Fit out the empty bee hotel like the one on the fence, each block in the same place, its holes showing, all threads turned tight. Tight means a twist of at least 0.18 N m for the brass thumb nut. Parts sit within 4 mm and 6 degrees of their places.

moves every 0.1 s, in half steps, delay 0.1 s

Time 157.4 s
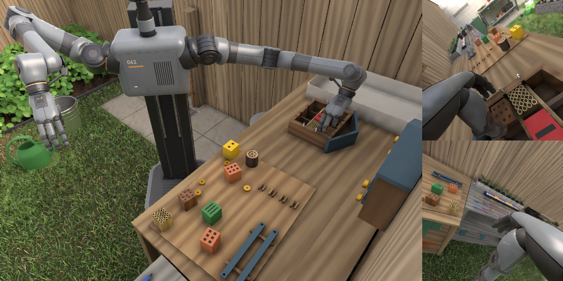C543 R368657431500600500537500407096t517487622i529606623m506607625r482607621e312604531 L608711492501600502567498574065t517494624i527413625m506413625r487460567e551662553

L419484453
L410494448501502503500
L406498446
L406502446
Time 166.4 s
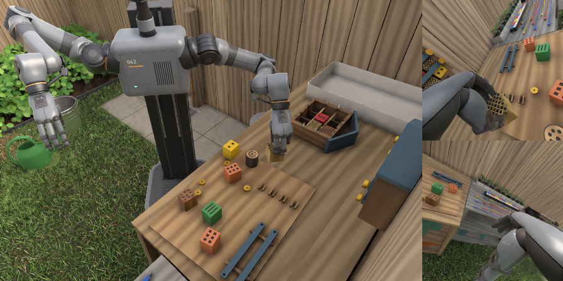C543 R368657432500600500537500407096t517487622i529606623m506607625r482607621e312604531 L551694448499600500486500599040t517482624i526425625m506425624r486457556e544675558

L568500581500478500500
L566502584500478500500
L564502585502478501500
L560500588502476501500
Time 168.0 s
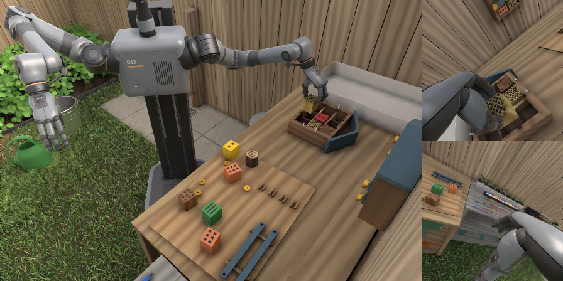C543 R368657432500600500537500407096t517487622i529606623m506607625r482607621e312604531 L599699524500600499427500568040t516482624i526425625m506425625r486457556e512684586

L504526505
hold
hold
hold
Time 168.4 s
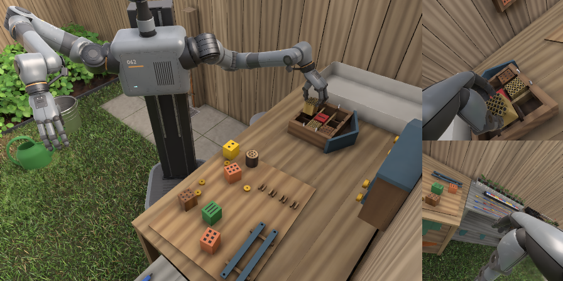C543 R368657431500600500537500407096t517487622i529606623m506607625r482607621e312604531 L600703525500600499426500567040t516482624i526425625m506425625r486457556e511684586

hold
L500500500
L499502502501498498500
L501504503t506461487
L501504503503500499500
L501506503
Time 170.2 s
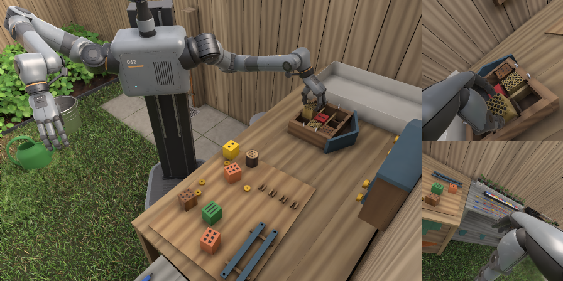C543 R368657431500600500537500407096t517487622i529606623m506607625r482607621e312604531 L600711526500600501426500567040t517482624i526425625m506425625r486457556e509687585

L500510500
L500510500
L498510499
L498510499
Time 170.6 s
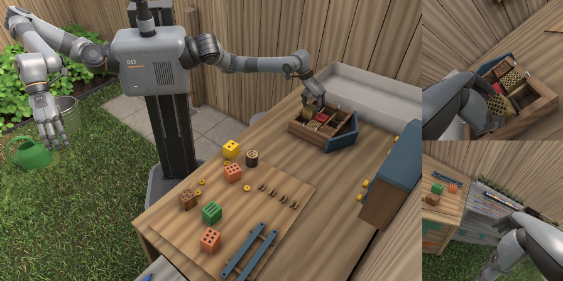C543 R368657431500600500537500407096t517487622i529606623m506607625r482607621e312604531 L600713526500600501426500567040t517482624i526425625m506425625r486457556e508687585

L500510500
L500510500
L500506500
hold
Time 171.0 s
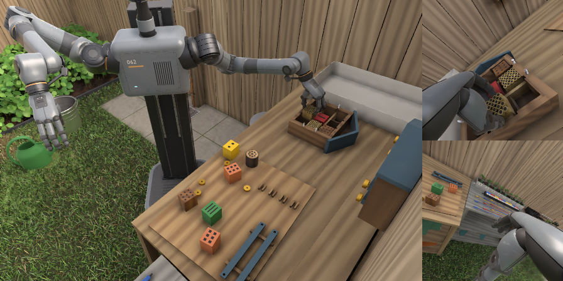C543 R368657432500600500537500407096t517487622i529606623m506607625r482607621e312604531 L600715526500600501426500567040t517482624i526425625m506425625r486457556e507688584

hold
Lt503470492i499516497m500515495
Lt501490499i500505500m500505499
Lt500501500i500499500m500499500
Lt500501500i500499500m500499500
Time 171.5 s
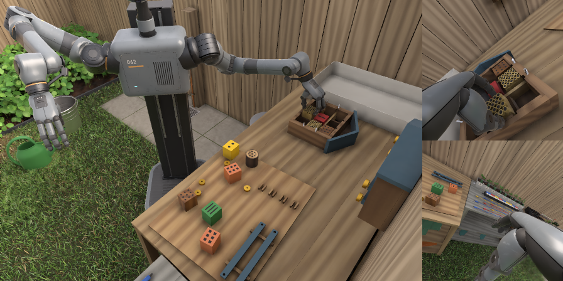C543 R368657431500600500537500407096t517487622i529606623m506607625r482607621e312604531 L600715526500600501426500567043t517484624i526424625m506424625r486457556e507688584

Lt500501500i500498500m500498500
Lt500501500i500498500m500498500
Lt500506500i501495500m500495500r500501502
Lt500509500i501490500m500490500r500501505
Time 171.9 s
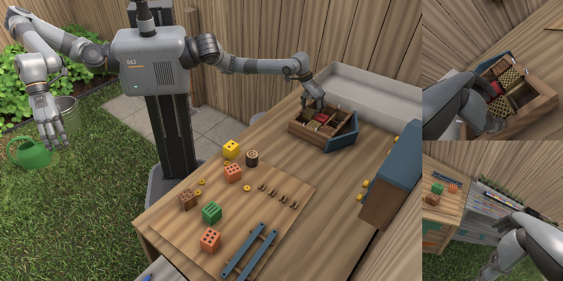C543 R368657432500600500537500407096t517487622i529606623m506607625r482607621e312604531 L600715526500600501426500567049t517486624i526421625m506421625r486457557e507688584

Lt500509500i501490500m500490500r500501505
Li501495500m500494500r500501505
Lr500501505
Lr500501504
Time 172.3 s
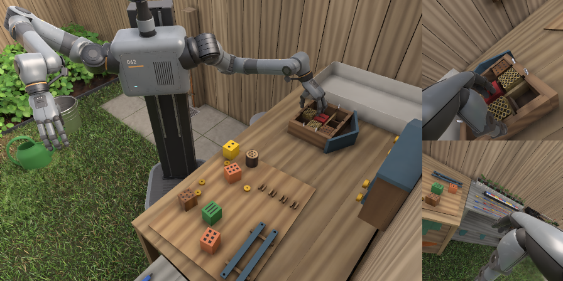C543 R368657432500600500537500407096t517487622i529606623m506607625r482607621e312604531 L600715526500600501426500567066t517495624i527412625m506412625r487459563e507688584

Lt500500499r500501503
Lt500499500
L500496500
L498486499500504500500
L494476495500510500500
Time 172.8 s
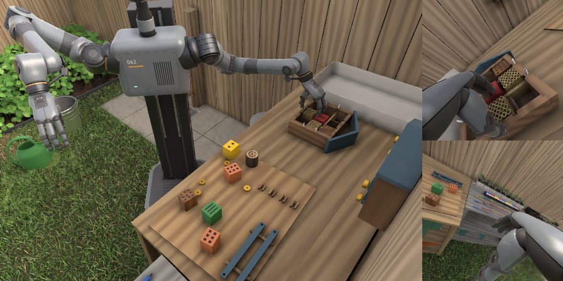C543 R368657432500600500537500407096t517487622i529606623m506607625r482607621e312604531 L600715526500600501426500567066t517495624i527412625m506412625r487460566e508688584

L482468482500520500500
L472464467498526499500
L458472451500530500500
L447484441500534500500
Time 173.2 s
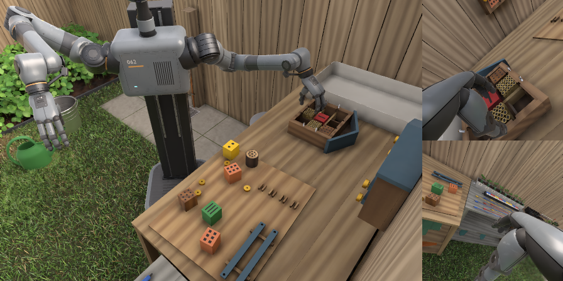C543 R368657432500600500537500407096t517487622i529606623m506607625r482607621e312604531 L597709522501600501435500576066t517494624i527412625m506412625r487460566e510685586

L444492434499538502500
L446496435499538502500
L446500435500536500500
L444500434500536500500
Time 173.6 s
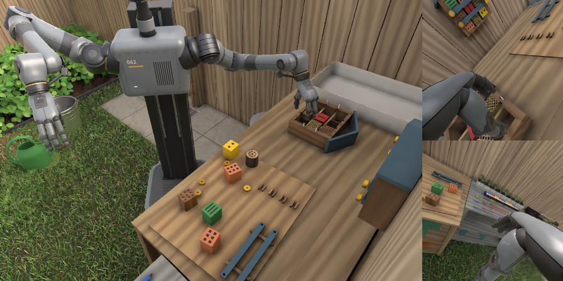C543 R368657431500600500537500407096t517487622i529606623m506607625r482607621e312604531 L584706507501600501461500592066t517494624i527412625m506412625r487460566e513685584

L443500436499536502500
L442500438499536502500
L441500440500536500500
L441498440500536500500
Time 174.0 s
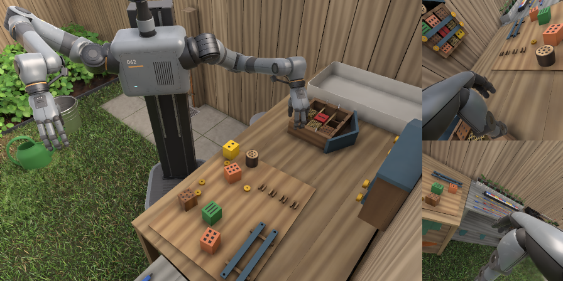C543 R368657431500600500537500407096t517487622i529606623m506607625r482607621e312604531 L572706492501600501487499599066t517494624i527412625m506412625r487460566e518685581

L439498443499534502500
L437500444499536502500
L437500444498536499500
L436500446499536502500
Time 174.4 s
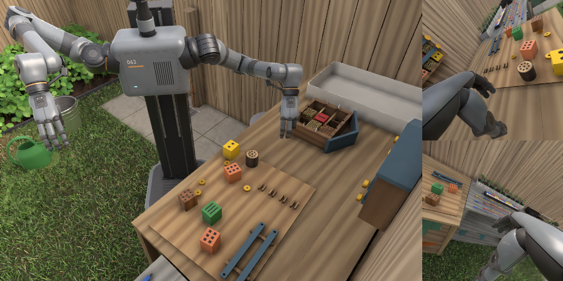C543 R368657432500600500537500407096t517487622i529606623m506607625r482607621e312604531 L559706479501600501514499599066t517494624i527412625m506412625r487460566e525685576

L433498447499536502500
L432498449500536500500
L432500453500536500500
L431500455499536502500
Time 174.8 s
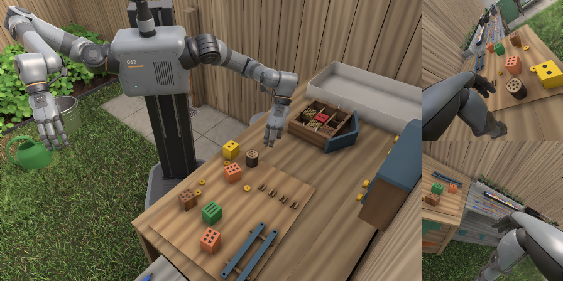C543 R368657431500600500537500407096t517487622i529606623m506607625r482607621e312604531 L544706467501600500540499592066t517494624i527412625m506412625r487460566e532684567

L431500455499536502500
L431500455500536500500
L428500456500534500500
L427498457499534502500
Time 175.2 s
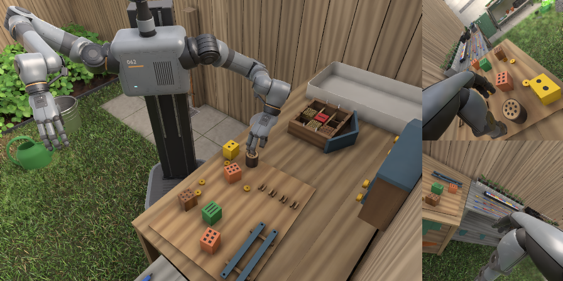C543 R368657432500600500537500407096t517487622i529606623m506607625r482607621e312604531 L529706457501600500563499577066t517494624i527412625m506412625r487460566e539683556

L428500456499536502500
L430504457500536500500
L437514460500534500500
L449526469499530502500
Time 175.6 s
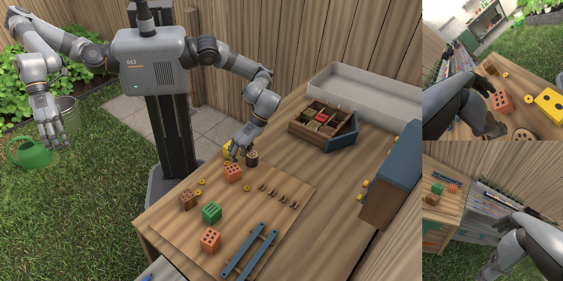C543 R368657432500600500537500407096t517487622i529606623m506607625r482607621e312604531 L515707448501600501580499560066t517494624i527412625m506412625r487460566e544682544

L466534480499522502500
L483534489497512501500
L493522496497506501500
hold
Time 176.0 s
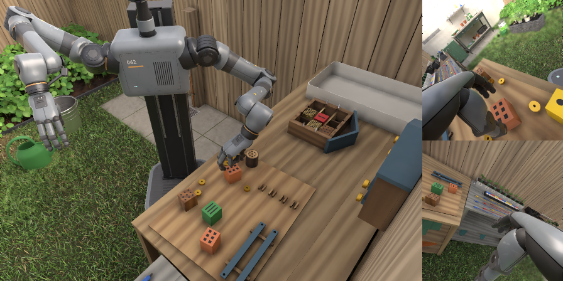C543 R368657431500600500537500407096t517487622i529606623m506607625r482607621e312604531 L507714443500600500589500545066t517494624i527412625m506412625r487460566e544684536

hold
hold
L504514497
L506526497
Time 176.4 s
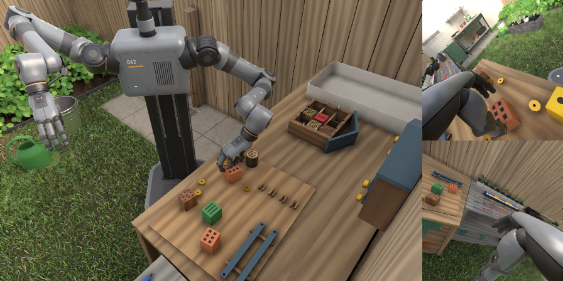C543 R368657431500600500537500407096t517487622i529606623m506607625r482607621e312604531 L507715443500600500589500545066t517494624i527412625m506412625r487460566e544684536

L505530498500498500500
L503528499
L500518500
hold
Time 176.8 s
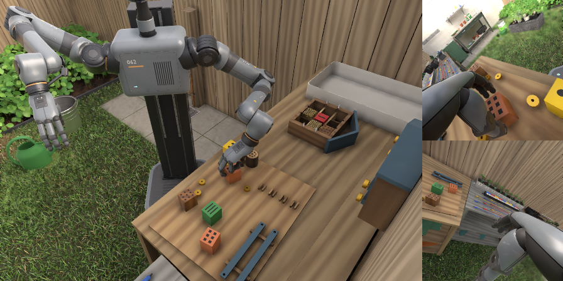C543 R368657431500600500537500407096t517487622i529606623m506607625r482607621e312604531 L508721442500600500589500546066t517494624i527412625m506412625r487460566e543685537

hold
Lt500499500i500501500m500503500
Lt500496500i500503500m500505500
hold
Lt500496500i500503500m500505500
Lt500497500i500503500m500505500
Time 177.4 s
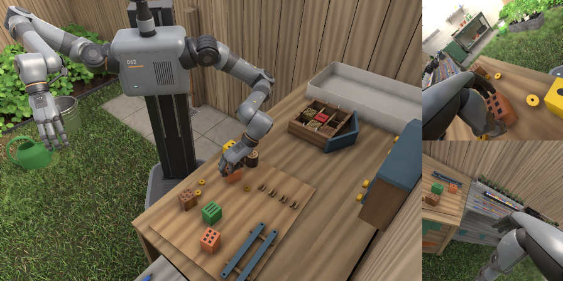C543 R368657431500600500537500407096t517487622i529606623m506607625r482607621e312604531 L508721442500600500589500546059t517491624i527415625m506417625r487460566e543685537

Lt500497500i500504500m500506500
Lt500496500i500504500m500501500
Li500504500
Lt500501500i500505500
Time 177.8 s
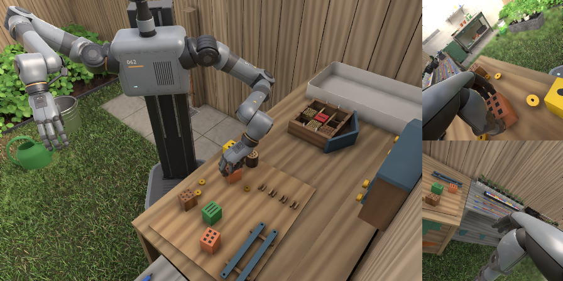C543 R368657431500600500537500407096t517487622i529606623m506607625r482607621e312604531 L508721442500600500589500546052t517488624i527419625m506420625r487460566e543685537

Lt500500499i500500499m500501499
Lt501486498i500507499m500508498r500500499
Lt502470494i499513498m500515496r500500497
Lt503460489i499519496m500519494
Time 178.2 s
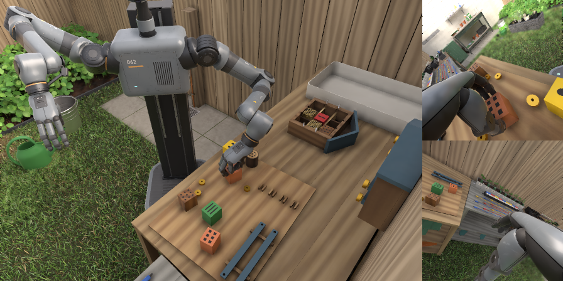C543 R368657431500600500537500407096t517487622i529606623m506607625r482607621e312604531 L508721442500600500589500546050t517487623i526421625m506421624r487460566e543685537

Lt503462490r500500497
Lt504461489i498521496m500521494r500500497
hold
Lr500500497
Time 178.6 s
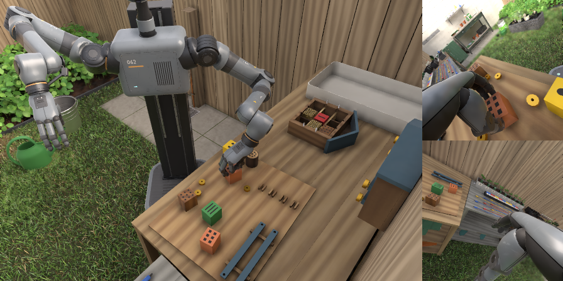C543 R368657431500600500537500407096t517487622i529606623m506607625r482607621e312604531 L508721442500600500589500546048t516486623i526422624m506422624r487460562e543685537

L500496500
L502482501t505460488r500499497
L499462502
L499438502
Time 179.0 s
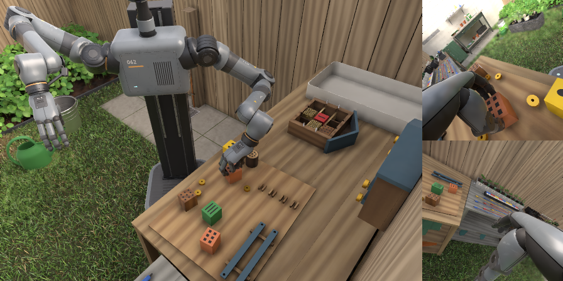C543 R368657431500600500537500407096t517487622i529606623m506607625r482607621e312604531 L508719442500600500589500546048t516486623i526422625m506422625r487459558e544684537

L504418502r500499499
L516406508
L533408515502496501500
L560432527502494501500
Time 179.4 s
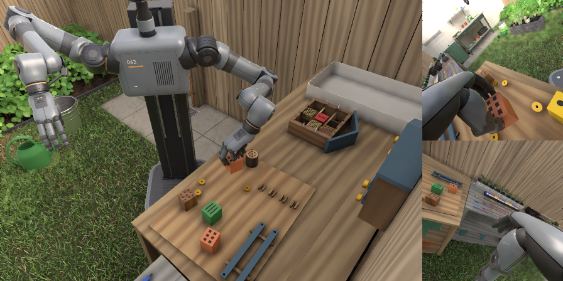C543 R368657431500600500537500407096t517487622i529606623m506607625r482607621e312604531 L510701443500600499589500546048t516486623i526422625m506422625r487458557e547680535

L583458539500494500500
L594482545500492500500
L598494545500492500500
L601500544503492499500
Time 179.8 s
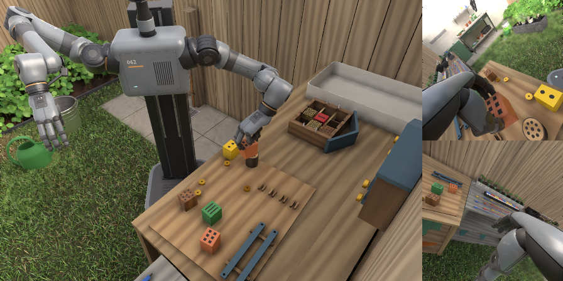C543 R368657432500600500537500407096t517487622i529606623m506607625r482607621e312604531 L528693452500600499586501551048t516486623i526422625m506422625r487458557e546679544

L601502544503492499500
L599502548500492500500
L597502551500492500500e504474540
L595500556501492498500e506464544
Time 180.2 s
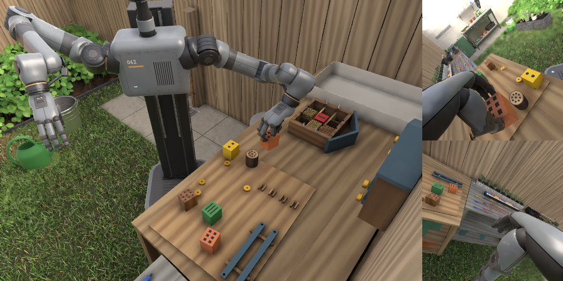C543 R368657431500600500537500407096t517487622i529606623m506607625r482607621e312604531 L549693463499600499583501556048t516486623i526422625m506422625r487458557e545677552

L592498562501492498500e506458544
L587500566500494500500e504462540
L585500570502492501500e503458542
L579500573503492499500e500460538
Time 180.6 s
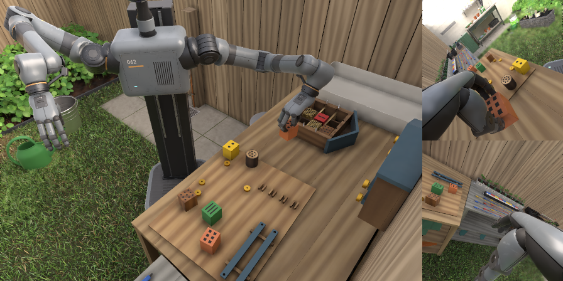C543 R368657431500600500537500407096t517487622i529606623m506607625r482607621e312604531 L569693477500600499580501561048t516486623i526422625m506422625r487458557e546669561

L576500578501492498500e497458539
L572498583500492500500e493468535
L566498584500492500500e491486525
L562498589501492498500e491492522
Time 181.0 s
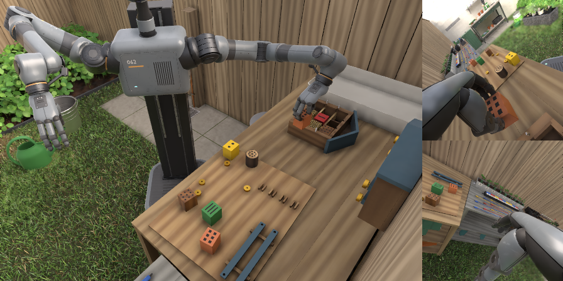C543 R368657431500600500537500407096t517487622i529606623m506607625r482607621e312604531 L583693492500600500576501565048t516486623i526422625m506422625r487458557e545663567

L558500591501492498500e492492520
L557500593500492500500e493490517
L555500592500492500500e498486512
L555498592503494499500t506460489r500499499
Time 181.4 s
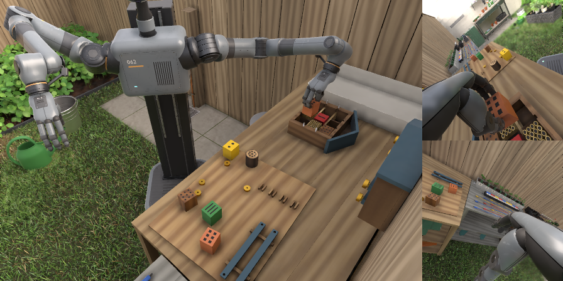C543 R368657431500600500537500407096t517487622i529606623m506607625r482607621e312604531 L596693512500600499572501569048t516486623i526422625m506422625r487458557e543661571

L554500591503494499500
L548514584501492498500
L542532571501492498500
L528542546
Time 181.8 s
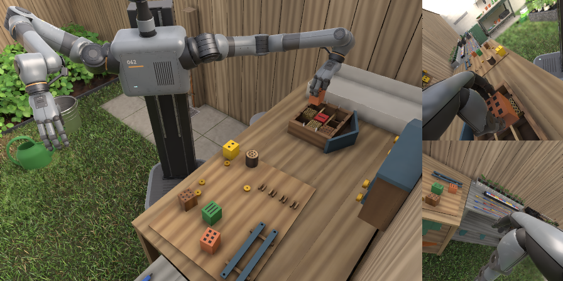C543 R368657431500600500537500407096t517487622i529606623m506607625r482607621e312604531 L608696534500600499567501574048t518486624i526422625m506422625r486457556e544658571

L514542521
L504526505
L500508500
hold
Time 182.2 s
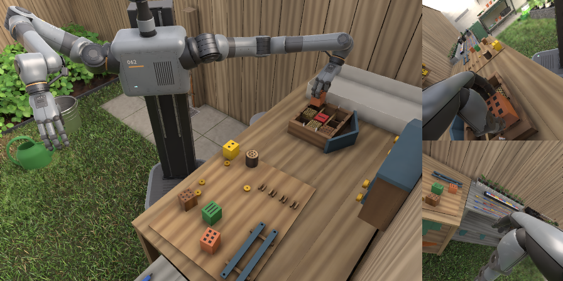C543 R368657431500600500537500407096t517487622i529606623m506607625r482607621e312604531 L611703539500600500567500574048t518486624i526422625m506423625r486457556e545659570

hold
hold
L501502498
L500504496
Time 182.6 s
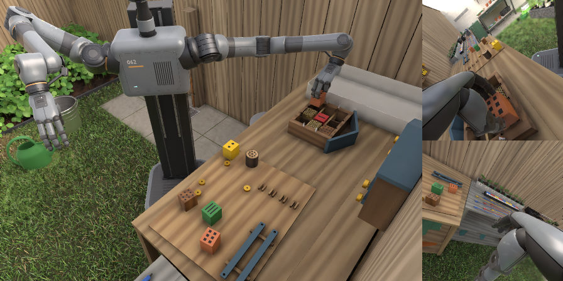C543 R368657432500600500537500407096t517487622i529606623m506607625r482607621e312604531 L611703539500600500567500574048t518486624i526422625m506423625r486457556e545659570

L500504496503502499500
L500504496503504499500t503460488
L500504496
L500506496501502498500
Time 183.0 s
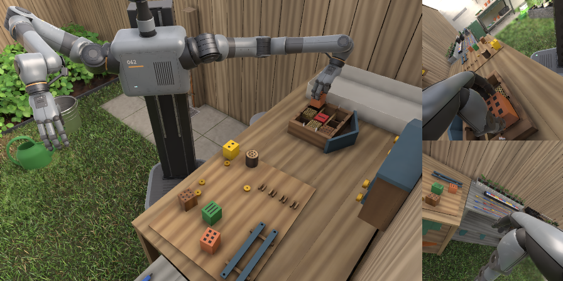C543 R368657432500600500537500407096t517487622i529606623m506607625r482607621e312604531 L611704538501600501568499573048t518486624i526422625m506422625r486457556e545660569

L499508497
L498508499
L497508501
L500508500
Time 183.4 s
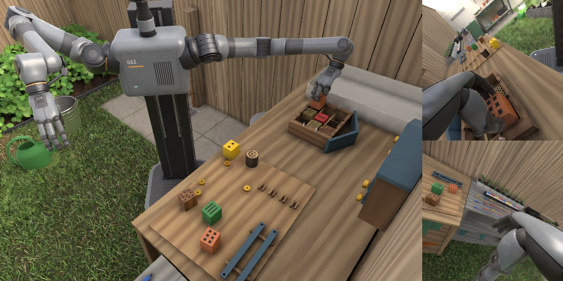C543 R368657432500600500537500407096t517487622i529606623m506607625r482607621e312604531 L611706537501600502569498573048t517486624i526422625m506422625r486457556e545661569

L500510500
L500510500
L500510500
L500508500
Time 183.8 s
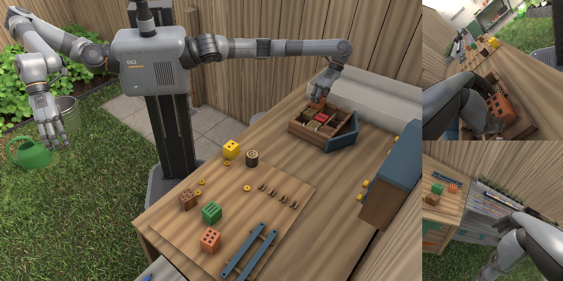C543 R368657431500600500537500407096t517487622i529606623m506607625r482607621e312604531 L611709537501600501569498573048t517486624i526422625m506422625r486457556e545662568

L498508499
L498508499
L500508500
L500510500
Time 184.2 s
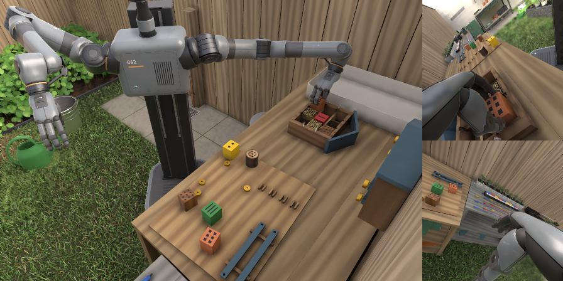C543 R368657432500600500537500407096t517487622i529606623m506607625r482607621e312604531 L611711537501600502569498573048t517486624i526422625m506422625r486457556e545662568

L500510500
L500508500
L500508500
L498510499
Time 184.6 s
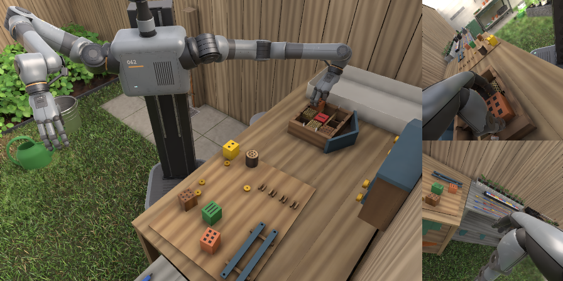C543 R368657432500600500537500407096t517487622i529606623m506607625r482607621e312604531 L611714537501600502569498573048t517486624i526422625m506422625r486457556e545663568

L498510499
L500508500e502496501
hold
L499500502
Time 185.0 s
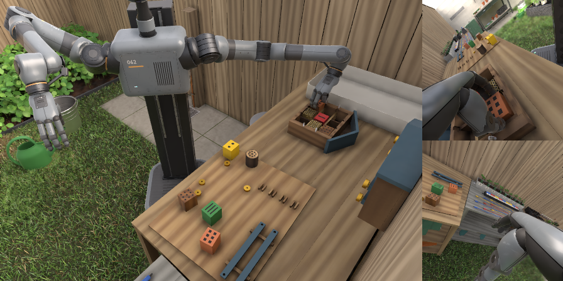C543 R368657431500600500537500407096t517487622i529606623m506607625r482607621e312604531 L611716537501600502569498573048t517486624i526422625m506422625r486457556e545663568

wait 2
Lt503469493i499515498m500515496
Lt501489499i500505500m500505499
Lt500501500i500499500m500499500
Lt500501500i500499500m500499500
